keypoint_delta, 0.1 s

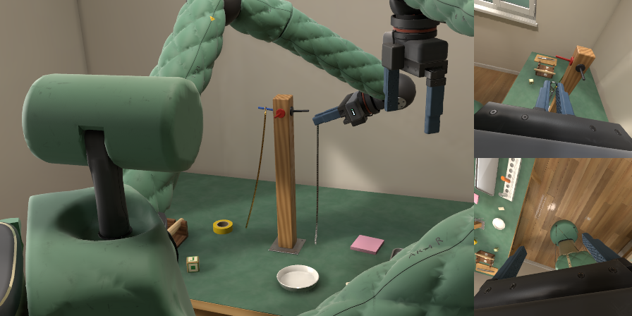R 252 315 931, 0 100 0, 28 0 -96, 110. L 180 516 1523, -86 39 33, 36 0 93, 13. Camera 944, -2 37 93, 100 6 0

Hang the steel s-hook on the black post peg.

R500500499501499500500500500 L532510528492480500495480508
